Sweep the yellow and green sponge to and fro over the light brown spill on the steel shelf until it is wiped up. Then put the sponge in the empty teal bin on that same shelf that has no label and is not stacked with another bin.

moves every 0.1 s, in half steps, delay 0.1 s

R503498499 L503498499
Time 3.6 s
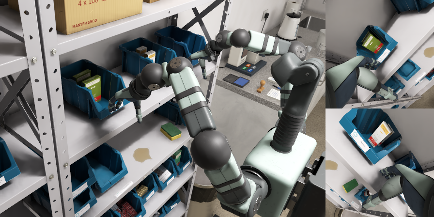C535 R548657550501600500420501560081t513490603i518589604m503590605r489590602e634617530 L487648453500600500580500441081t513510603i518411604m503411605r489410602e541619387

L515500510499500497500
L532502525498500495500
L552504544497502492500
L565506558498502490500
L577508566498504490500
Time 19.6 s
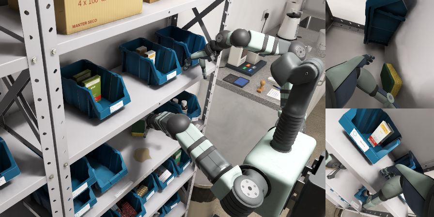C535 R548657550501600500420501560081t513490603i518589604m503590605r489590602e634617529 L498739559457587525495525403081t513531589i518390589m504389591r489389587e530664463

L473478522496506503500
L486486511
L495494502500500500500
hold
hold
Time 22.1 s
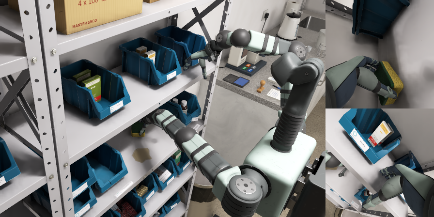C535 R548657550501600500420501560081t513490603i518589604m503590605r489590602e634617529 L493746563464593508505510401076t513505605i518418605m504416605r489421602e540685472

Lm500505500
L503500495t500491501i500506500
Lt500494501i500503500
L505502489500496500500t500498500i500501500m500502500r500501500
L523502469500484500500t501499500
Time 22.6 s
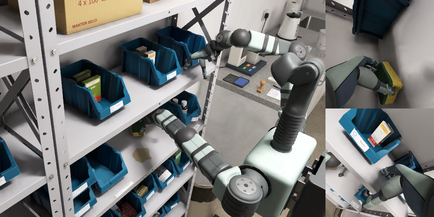C535 R548657550501600500420501560081t513490603i518589604m503590605r489590602e634617529 L494746563464593508505510401068t512501606i517422606m504420605r489424602e540684472

L541502442500470500500t501500500i500501500m500501500
L551500416500464500500t501500500
L551500400500462500500t501500500i500502500
L541500388498460499500
L523502388498460499500t501499500i500502500m500502500
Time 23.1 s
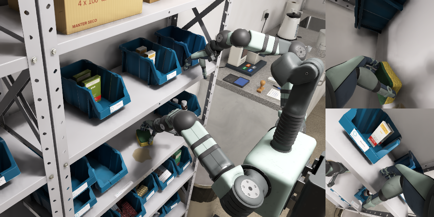C535 R548657550501600500420501560081t513490603i518589604m503590605r489590602e634617529 L504746545463593498532511406075t512506605i517419605m504418605r489425602e536663467

L484502407500460500500
L451502428500460500500
L437502439498462499500r500501500
L433500442498468499500
L440500445500480500500
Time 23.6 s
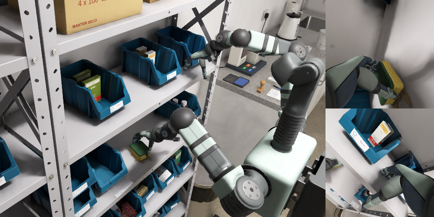C535 R548657550501600500420501560081t513490603i518589604m503590605r489590602e634617529 L496746525466593486562511422077t513508604i517418605m504418605r489425602e533657463

L449502450
L460502460
L473500473
L504500500
L532500525
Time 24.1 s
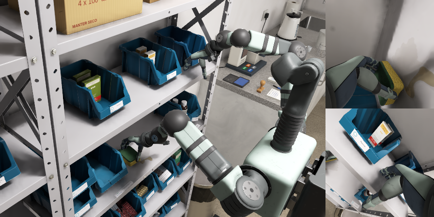C535 R548657550501600500420501560081t513490603i518589604m503590605r489590602e634617529 L486747516467593484566511426077t513508604i517418605m504418605r490425602e527656457

L554502548
L567502558
L572502561
L573500555
L575502538
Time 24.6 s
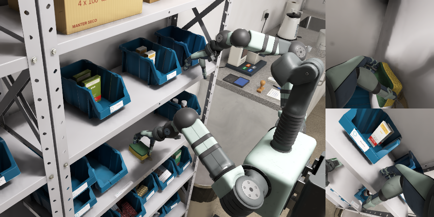C535 R548657550501600500420501560081t513490603i518589604m503590605r489590602e634617529 L501747529466593484566511426077t512508604i517419605m504418605r489425602e536659466

L566502511
L536502473
L499502444
L464502430
L441502430
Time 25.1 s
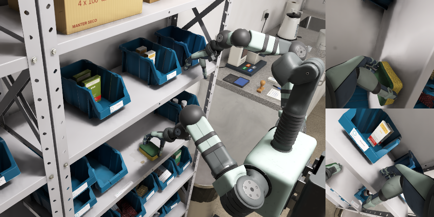C535 R549657550501600500420501560081t513490603i518589604m503590605r489590602e634617529 L508747524466593484566512426077t513508604i517418604m504418605r490425602e538656466

L431500432
L431502436
L440502445
L458500459
L494500490
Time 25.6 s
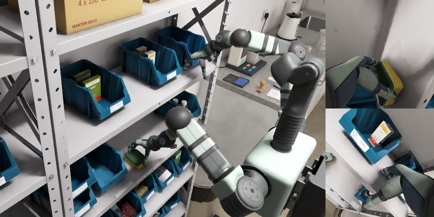C535 R548657550501600500420501560081t513490603i518589604m503590605r489590602e634617529 L493747511466593484566511426077t513508604i517418604m504418605r490425602e529652457

L528502521
L555502546
L567502558
L571502563
L570502560
